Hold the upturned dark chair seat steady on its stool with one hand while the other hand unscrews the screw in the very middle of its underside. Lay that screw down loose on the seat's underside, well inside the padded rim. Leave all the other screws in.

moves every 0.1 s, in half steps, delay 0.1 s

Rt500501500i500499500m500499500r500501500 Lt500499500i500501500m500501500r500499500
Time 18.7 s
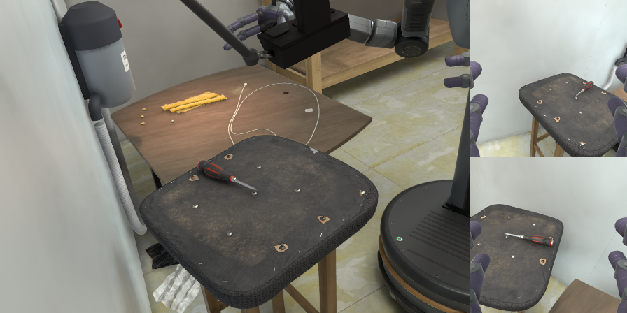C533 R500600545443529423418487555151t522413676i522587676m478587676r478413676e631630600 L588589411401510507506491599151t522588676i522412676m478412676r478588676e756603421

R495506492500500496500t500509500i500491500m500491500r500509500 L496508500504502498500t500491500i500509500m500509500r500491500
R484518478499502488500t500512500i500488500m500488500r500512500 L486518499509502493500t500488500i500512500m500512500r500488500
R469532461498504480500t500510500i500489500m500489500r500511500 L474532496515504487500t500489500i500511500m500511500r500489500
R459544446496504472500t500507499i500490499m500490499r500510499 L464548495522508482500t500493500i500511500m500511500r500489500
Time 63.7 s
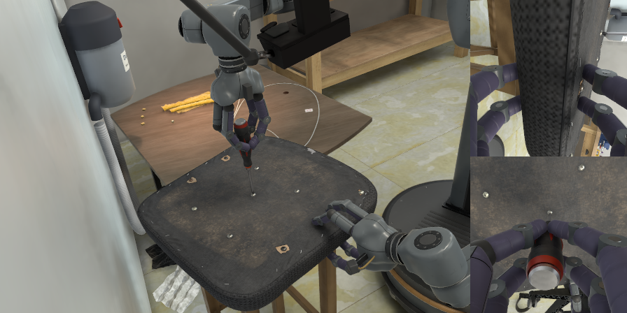C533 R489626461500600500592500539000t523490675i522509674m478507673r478490674e527571559 L532676429446542573474409533063t522546675i522463675m478463675r478545675e665623414

R502500500500598500500i499485493m499488494r499514494 Li501543483m501543483r501452485
R500500500500600500500i499485493m499487494r499514494 Li501543483m501543483r501452485
R500500498500600500500i499485493m499487494r499514494 Li501543483m501543483r501452485
R500500498498600500500i499485493m499487494r499514494 Li501543483m501543483r501452485
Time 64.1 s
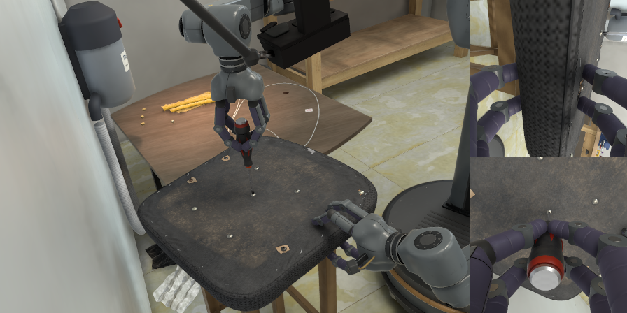C533 R489626461500600501594501465000t523490675i522509674m478507673r478490674e528572559 L532676429446542573474409533063t522546675i522463675m478463675r478545675e665623414

R500500500498600500500i499485493m499487494r499514494 Li501543483m501543483r501452485
R498498502500600500500i499485493m499487494r499514494 Li501543483m501543483r501452485
R500500500500600500500i499485493m499487494r499514494 Li501543483m501543483r501452485
R500500498498600500500i499485493m499487494r499514494 Li501543483m501543483r501452485
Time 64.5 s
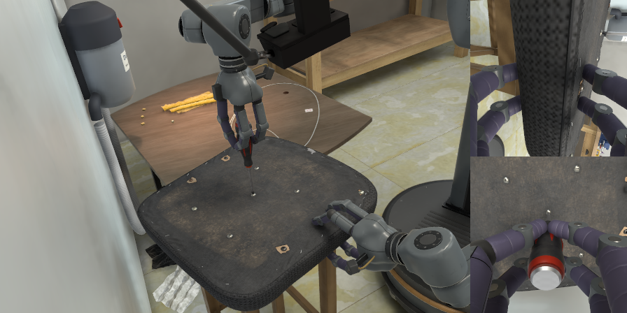C533 R489626461500600500544501410000t523490675i522509674m478507674r478490674e528573559 L532676429446542573474409533063t522546675i522463675m478463675r478545675e665623414

R500502500498598500500i499485493m499487494r499514494 Li501543483m501543483r501452485
R500502502500574500500i499485493m499487494r499514494 Li501543483m501543483r501452485
R500504500500500500500i499485493m499487494r499514494 Li501543483m501543483r501452485
R500506498500430500500i499485493m499487494r499514494 Li501543483m501543483r501452485
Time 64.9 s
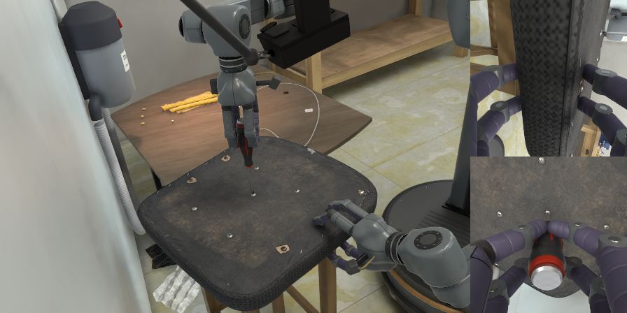C533 R489626461500600500488500401000t523490675i522509674m478507674r478491674e528574559 L532676429446542573474409533063t522546675i522463675m478463675r478545675e665623414

R502506500500402500500i499485493m499487494r499514494 Li501543483m501543483r501452485
R502508502500398500500i499485493m499487493r499514493 Li501543483m501543483r501452485
R500508502500398500500i499485493m499487493r499514493 Li501543483m501543483r501452485
R500508502500398500500t500509496i499485493m499487494r499514494 Li501543483m501543483r501452485
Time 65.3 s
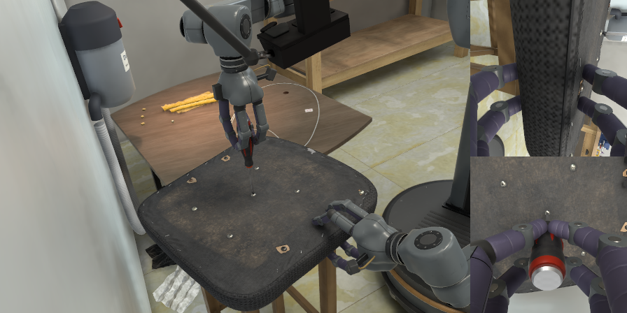C533 R489626461500600500555500416000t523490675i522509674m478507673r478491674e528574559 L532676429446542573474409533063t522546675i522463675m478463675r478545675e665623414

R500508502500398500500i499485493m499487494r499514494 Li501543483m501543483r501452485
R500508502500398500500i499485493m499487494r499514494 Li501543483m501543483r501452485
R500508502500398500500t499509496i499484493m499487494r499515493 Li501543483m501543483r501452485
R500508502500398500500i499484493m499487494r499515493 Li501543483m501543483r501452485
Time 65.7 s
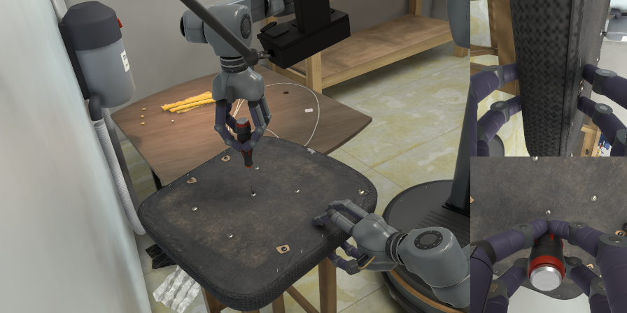C533 R489626461500600500597500477000t524490675i522509674m478507673r478490674e528573560 L532676429446542573474409533063t522546675i522463675m478463675r478545675e665623414

R500508502500398500500i499485493m499487494r499515494e498490502 Li501543483m501543483r501452485
R498508502500398500500 Li501543483m501543482r501452485
R498508502502398500500 Li501543483m501543482r501452485
R498508502502398500500 Li501543483m501543483r501452485
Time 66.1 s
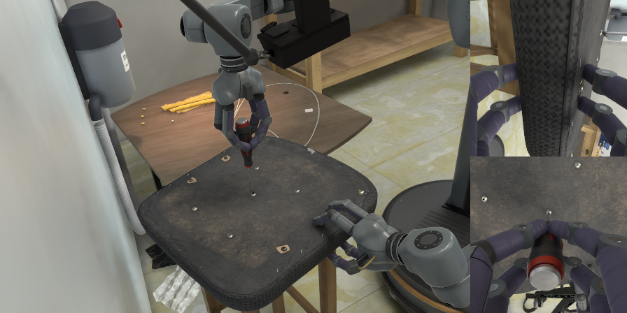C533 R489626462500600500586501550000t524490675i522509674m478507673r478490674e528571560 L532676429446542573474409533063t522546675i522463675m478463675r478545675e665623414

R498508500500398498500 Li501543483m501543483r501452485
R498508502500398498500 Li501543483m501543482r501452485
R500508502500398500500 Li501543483m501543482r501452485
R500508500500398500500 Li501543483m501543482r502452485
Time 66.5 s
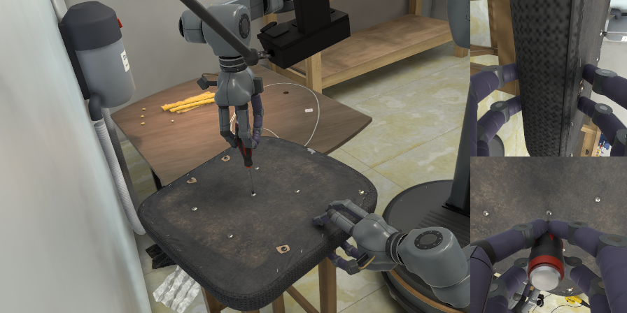C533 R489626462500600500528500596000t524490675i522509674m478507673r478490674e527570560 L532676429446542573474409533063t522546675i522463675m478463675r478545675e665623414

R498508500500398500500 Li501543483m501543483r502452485
R498508500500398500500 Li501543483m501543482r502452485
R498508502502398500500 Li501543483m501543482r502452485
R500508502502398500500 Li501543483m501543482r502452485
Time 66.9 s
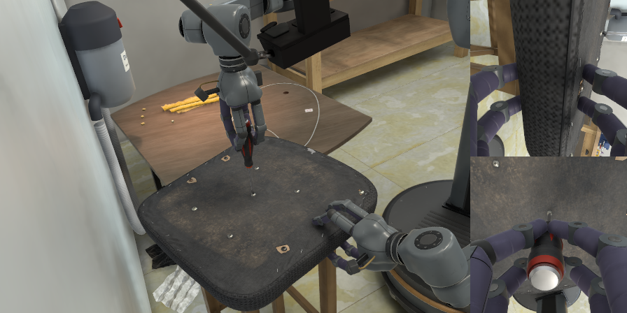C533 R489626462500600500454501589000t524490675i522509674m478507673r478490674e527570560 L532676429446542573474409533063t522546675i522463675m478463675r478545675e665623414

R500508500500398500500 Li502543483m501543482r502452485
R500508500500398500500 Li502543483m502543482r502452485
R498508500500398500500 Li502543483m502543482r502452485
R498508500500398500500 Li502543483m502543482r502452485
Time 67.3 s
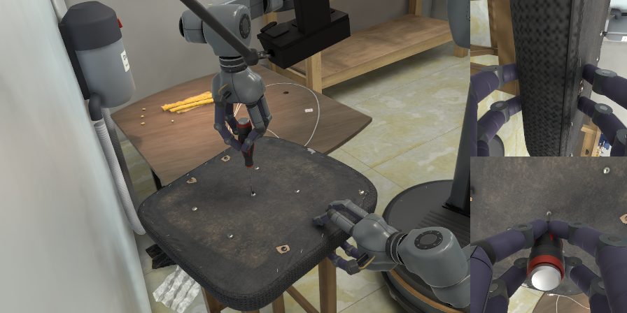C533 R489626462500600500406500533000t524490675i522509674m478507673r478490674e527569560 L532676429446542573474409533063t522546675i522463675m478463675r478545675e665623414

R498508500500398500500 Li502543483m502543482r502452485
R500508502500398500500 Li502543483m502543482r502452485
R500508502500398500500 Li502543483m502543482r502452485
R500508500500398500500 Li502543483m502543482r502452485
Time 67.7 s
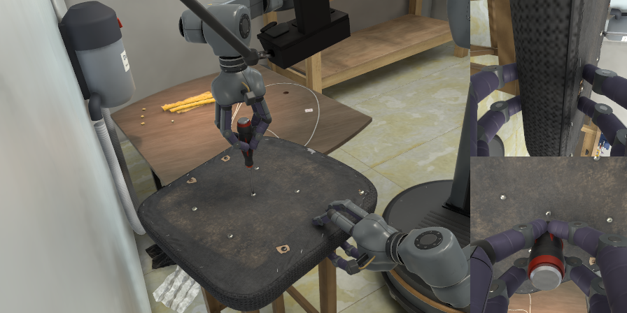C533 R489626462500600500409500459000t524490675i522509674m478507673r478490674e527569560 L532676429446542573474409533063t522546675i522463675m478463675r478545675e665623414

R500508500500418500500e500490504 Li502543483m502543482r502452485
R500508500500458500500e500494502 Li502543483m502543482r502452485
R498508502500486500500 Li502543483m502543482r502452485
Li502543483m502543482r502452485
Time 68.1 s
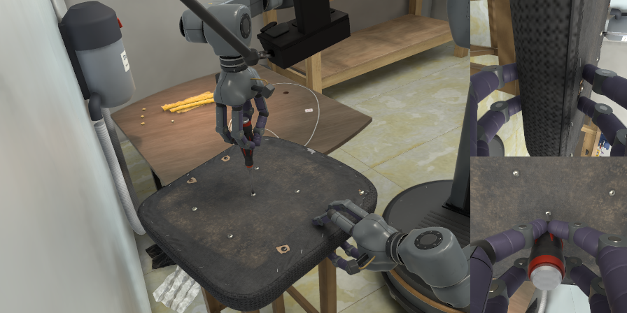C533 R489626461500600500437500422000t524490675i522509674m478507673r478490674e527568560 L532676429446542573474409533063t522546675i522463675m478463675r478545675e665623414

Li502543483m502543482r502452485
R500506500 Li502543483m502543482r502452485
R500500500 Li502543483m502543482r502452485
R498498500500518500500 Li502543483m502543482r502452485
R498498500500558500500 Li502543483m502543482r502452485
R500498500500588500500 Li502543483m502543482r502452485
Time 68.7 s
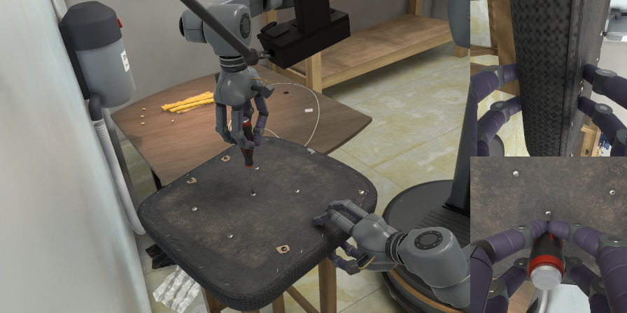C533 R489626462500600500433500426000t524490675i522509674m478507673r478491674e527568560 L532676429446542573474409533063t522546675i522463675m478463675r478545675e665623414

R500498500500598500500 Li502543483m502543482r502452485
R500498500500600500500 Li502543483m502543482r502452485
R500500500498600500500 Li502543483m502543482r502452485
R502500500498600500500 Li502543483m502543482r502452485
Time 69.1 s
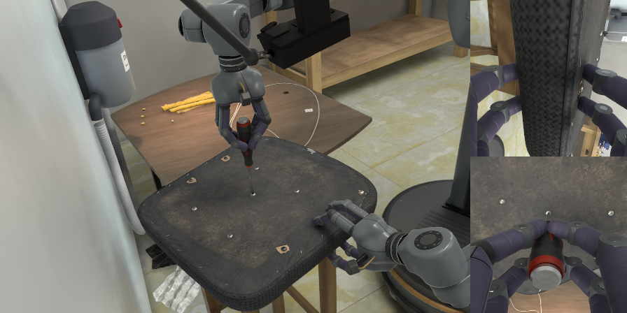C533 R489626462500600500401500487000t524490675i522509674m478507673r478491674e527568560 L532676429446542573474409533063t522546675i522463675m478463675r478545675e665623414

R500498500500600500500 Li502543483m502543482r502452485
R500498498500598500500 Li502543483m502543482r502452485
R500500498500598500500 Li502543483m502543482r502452485
R500500500500600500500 Li502543483m502543482r502452485
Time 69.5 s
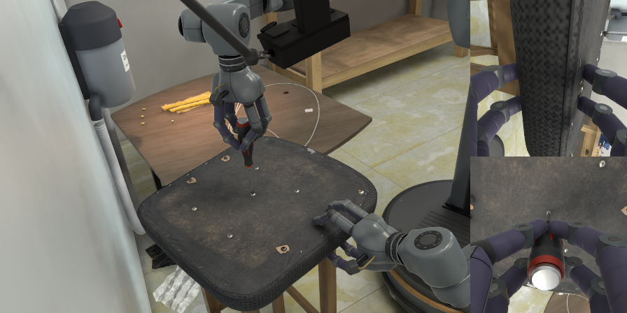C533 R489626461500600500419500559000t524490675i522509674m478507673r478491674e527569560 L532676429446542573474409533063t522546675i522463675m478463675r478545675e665623414

R500500502500600502500 Li502543483m502543482r502452485
R500500500500600502500e500494504 Li502543483m502543482r502452485
R500498500500600500500 Li502543483m502543482r502452485
R500498500500598500500 Li502543483m502543482r502452485
